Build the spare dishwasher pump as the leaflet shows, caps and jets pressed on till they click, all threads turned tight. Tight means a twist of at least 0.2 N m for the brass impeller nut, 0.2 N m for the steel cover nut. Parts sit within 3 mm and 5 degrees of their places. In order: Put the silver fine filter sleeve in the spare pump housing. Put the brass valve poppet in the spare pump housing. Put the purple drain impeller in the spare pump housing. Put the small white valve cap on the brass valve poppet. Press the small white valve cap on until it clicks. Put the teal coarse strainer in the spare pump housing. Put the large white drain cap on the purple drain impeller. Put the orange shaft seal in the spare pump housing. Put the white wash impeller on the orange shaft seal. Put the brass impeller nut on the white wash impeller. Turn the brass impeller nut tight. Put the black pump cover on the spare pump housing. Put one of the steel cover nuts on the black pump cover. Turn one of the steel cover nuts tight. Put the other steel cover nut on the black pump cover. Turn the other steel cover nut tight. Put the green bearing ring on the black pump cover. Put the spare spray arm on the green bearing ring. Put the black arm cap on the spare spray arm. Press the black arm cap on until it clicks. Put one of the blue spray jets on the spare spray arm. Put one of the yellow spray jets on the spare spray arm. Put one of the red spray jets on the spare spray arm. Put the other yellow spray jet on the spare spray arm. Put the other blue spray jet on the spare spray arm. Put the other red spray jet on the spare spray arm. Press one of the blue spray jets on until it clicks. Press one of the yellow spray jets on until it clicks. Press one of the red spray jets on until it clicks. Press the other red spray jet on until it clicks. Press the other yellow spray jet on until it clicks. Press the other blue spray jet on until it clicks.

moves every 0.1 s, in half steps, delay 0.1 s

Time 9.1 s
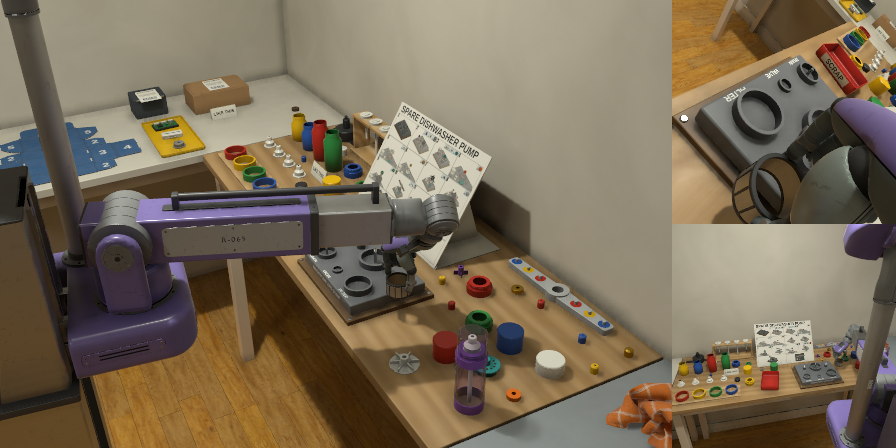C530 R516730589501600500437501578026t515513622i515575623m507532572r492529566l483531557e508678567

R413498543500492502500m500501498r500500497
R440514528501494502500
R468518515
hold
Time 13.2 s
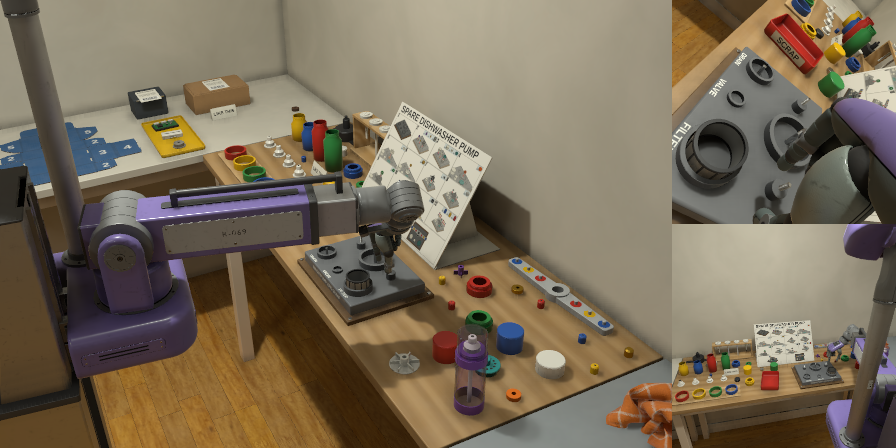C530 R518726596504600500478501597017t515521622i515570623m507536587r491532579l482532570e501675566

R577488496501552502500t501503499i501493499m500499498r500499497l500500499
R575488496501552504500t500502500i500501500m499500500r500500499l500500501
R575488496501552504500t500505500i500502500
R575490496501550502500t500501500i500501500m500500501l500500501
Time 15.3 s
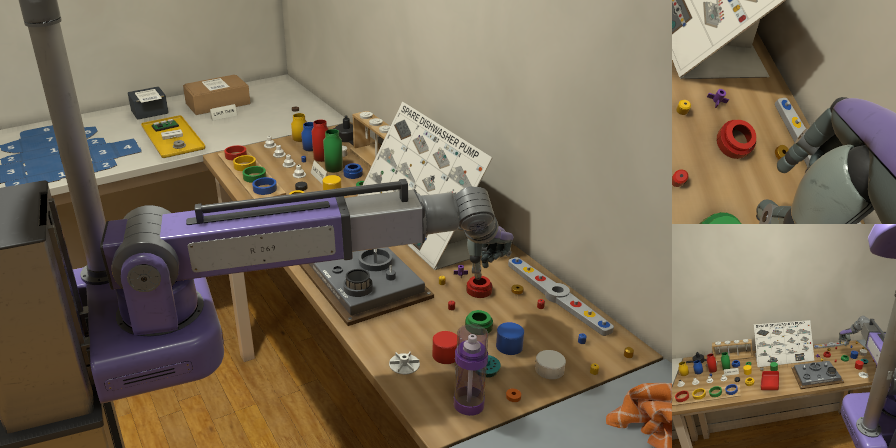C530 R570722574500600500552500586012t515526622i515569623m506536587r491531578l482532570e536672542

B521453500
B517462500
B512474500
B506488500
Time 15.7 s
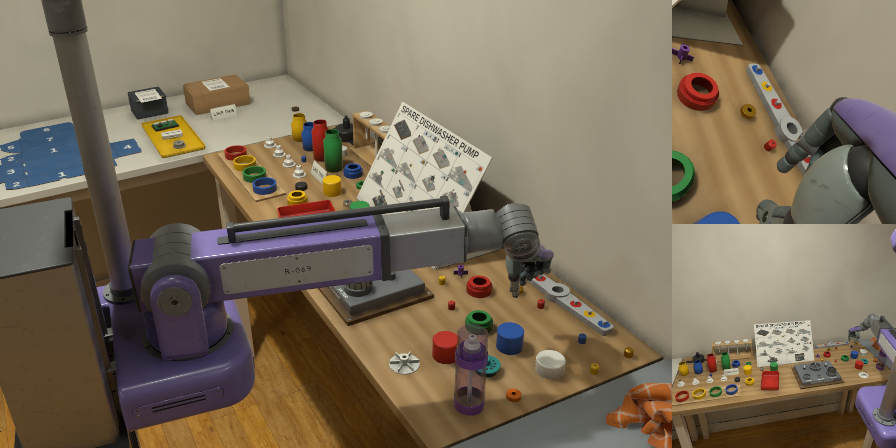C530 R584722558500600500552500586012t515526622i515569623m506536587r491531578l482532570e548672529

hold
hold
hold
hold
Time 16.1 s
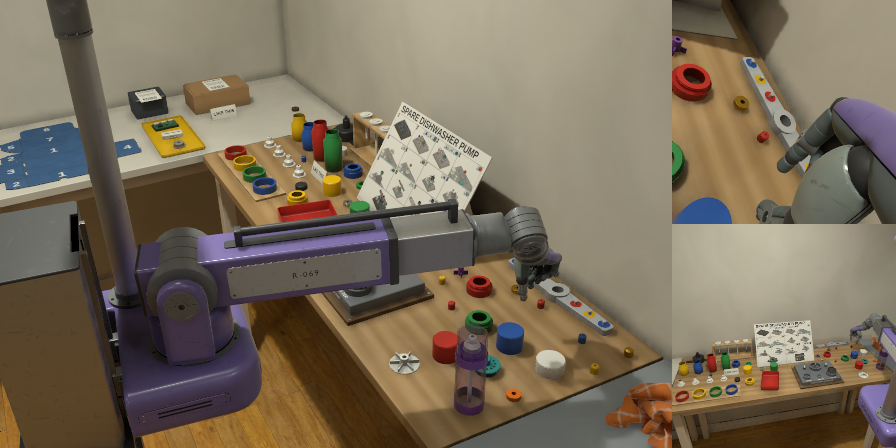C530 R584722558500600500552500586012t515526622i515569623m506536587r491531578l482532570e549672528

hold
hold
R518506492500514500500
R540514487500530500500
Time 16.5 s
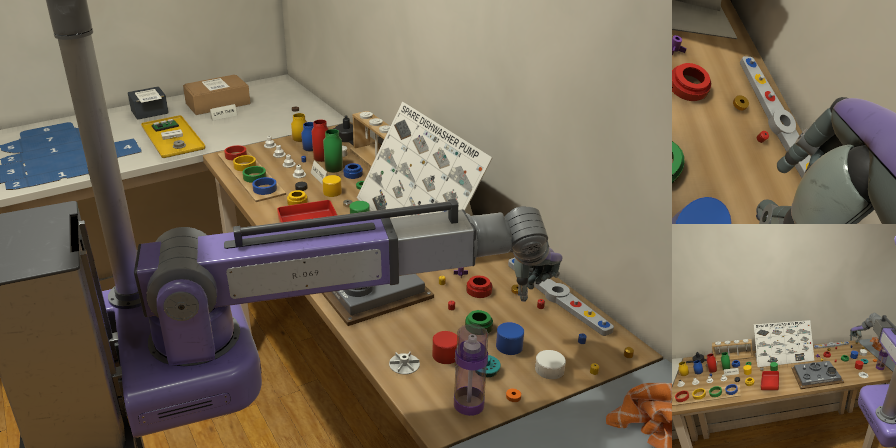C530 R585722557500600500552500585012t515526622i515569623m506536587r491531578l482532570e549672528

R556522481500540500500
R562524480500546498500
R567528477500550498500
R567526479500550498500
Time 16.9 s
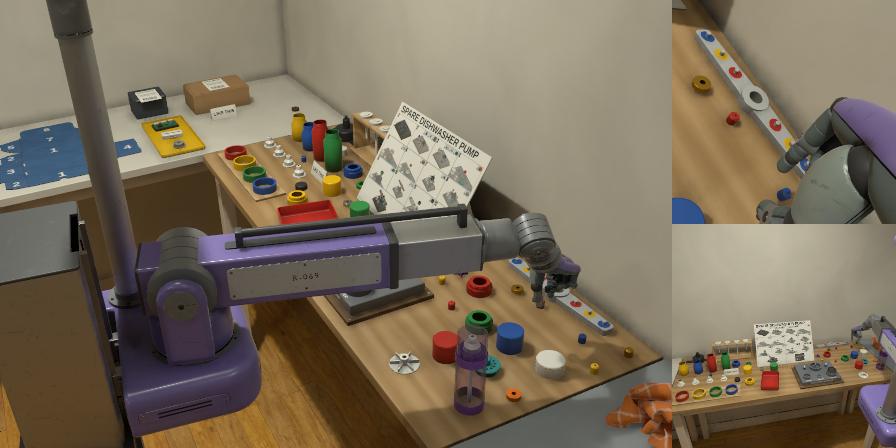C530 R597727554500600501575500567012t515526622i515569623m506536587r491531578l482532570e555677529

R567526479498550500500
R567526479498550500500
R569528478499550498500
R569526478499550498500
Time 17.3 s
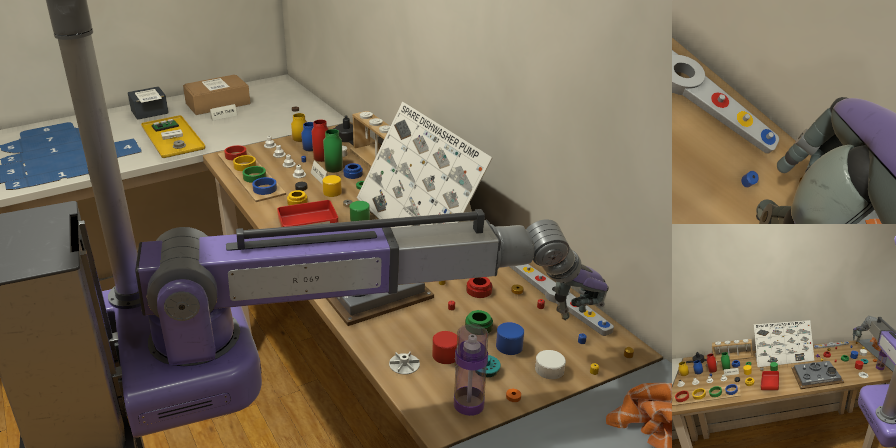C530 R611733550499600500593501537012t515526622i515569623m506536587r491531578l482532570e563682532

R569526480499550498500
R567526479500550498500
R567526479500550498500
R565526479498550500500
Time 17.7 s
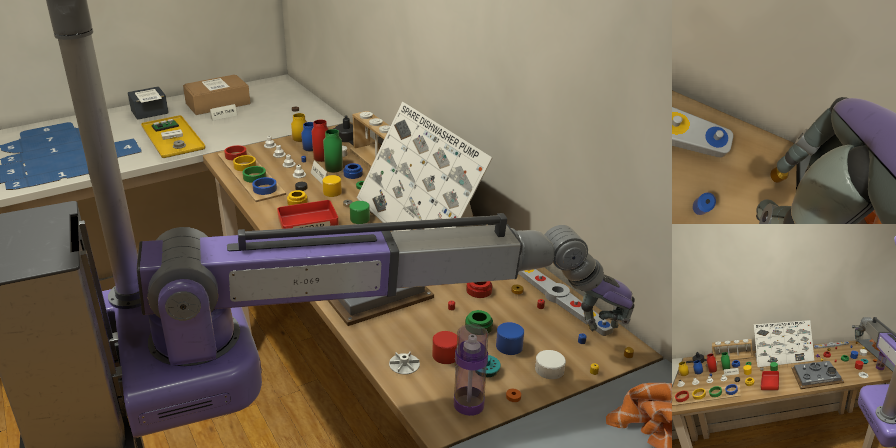C530 R625738545500600501600500503012t515526622i515569623m506536587r491531578l482532570e574687537

R558522481498544500500
R545518484498534500500
R525508492499520498500
hold
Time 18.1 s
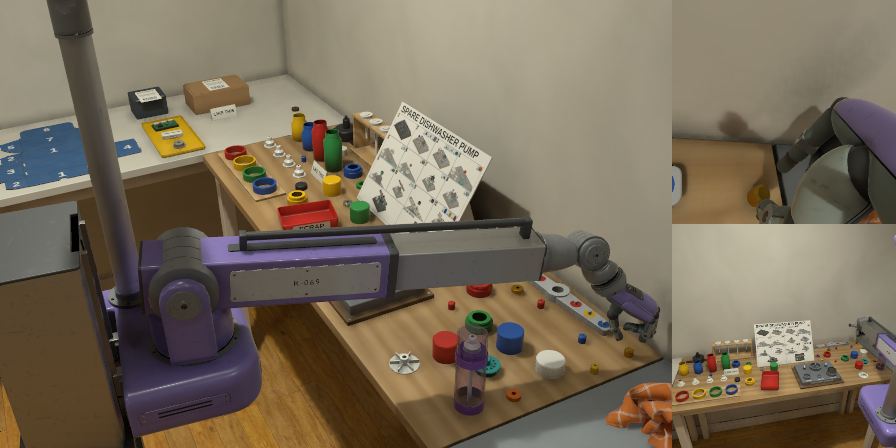C530 R636743542500600500597500475012t515526622i515569623m506536587r491531578l482532570e584690541

hold
hold
hold
R495504497500510500500
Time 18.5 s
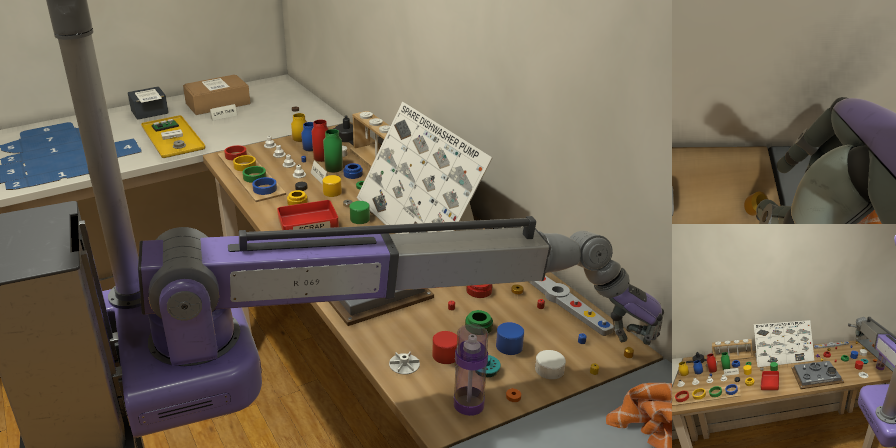C530 R636743542501600500596499474012t515526622i515569623m506536587r491531578l482532570e584690541

R491510496500522500500
R489514495500526500500
R488516497500522500500t500503500i500498500
R492524498500512500500t500506500i501495500
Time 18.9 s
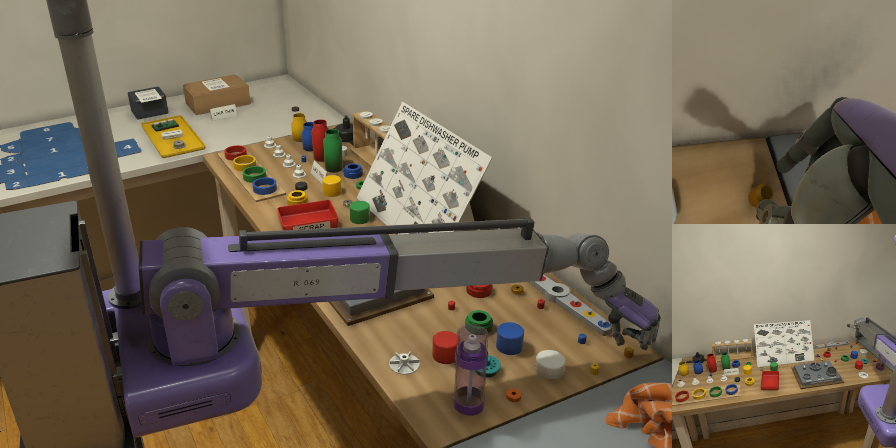C530 R635746541500600500591500459011t515526622i515569623m506536587r491531578l482532570e583693544

R496528499t500506500i501494500
R498520500t500505500i501495500
Rt500505500i500495499
Rt500505500i500495499
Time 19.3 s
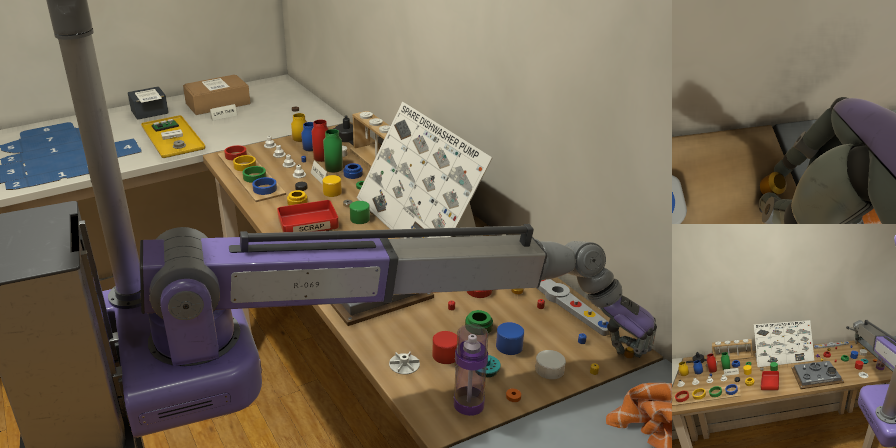C530 R634750542500600500591500458002t515532622i516563622m506536587r491531578l482532570e583697545

Rt500502499i500498500
Rt501506497i501494499m500499498r500499498l501500499
Rt501511495i502489497m500498496r500499496l501499496
Ri502488497m500498496l502499496
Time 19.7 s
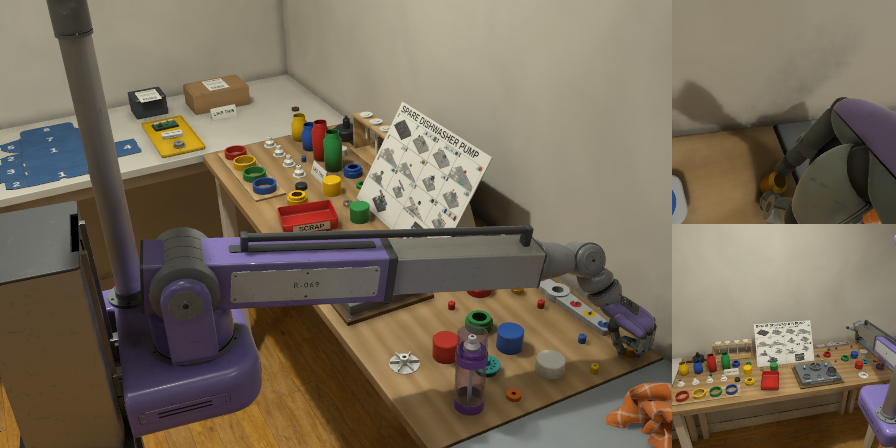C530 R634750542500600500591500458000t515534622i516562622m506535585r491531577l482532568e583697545

Rt501511496m500498496r500499496l502499496
Rm500498496r500499496l502500496
Rm500499496r500499496l501499496
Rm500499496r500499496l501499496
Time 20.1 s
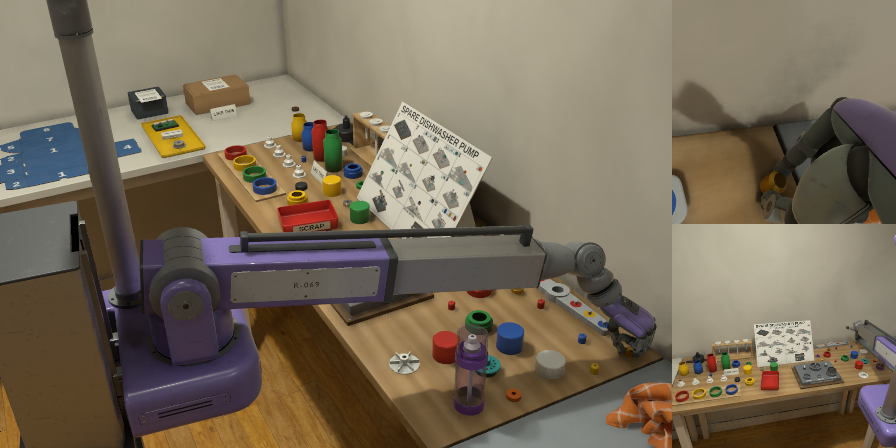C530 R634750542500600500591500458000t515534621i516562622m506533580r491530572l484531563e583697545

Rm501499496r500499496l500499496
Rm501499496r500499496
R499482498t502513496i502487497m500499496r500499496
R499456498m500499496r500500496l500501498
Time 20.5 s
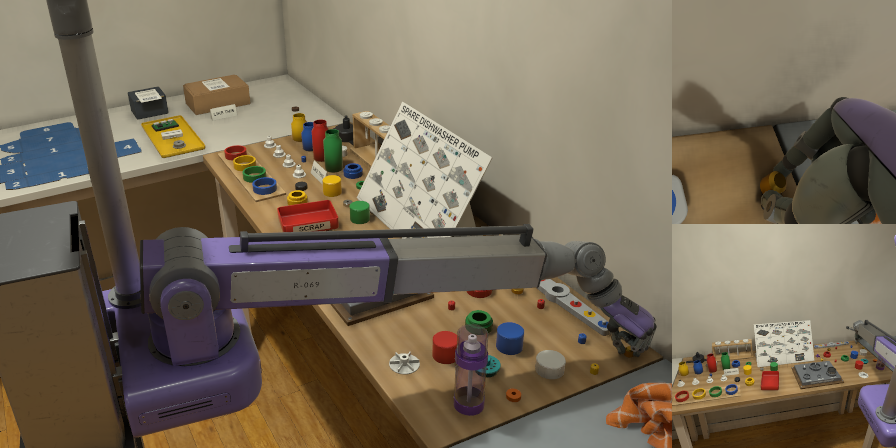C530 R634749542500600500591500458000t515534621i516562622m507532575r492528568l483530559e583696545

R489426501500502500500m500500496r500500496
R475402510500506500500t502514495
R451402523500508500500m500501498r500500497
R421422538500508500500
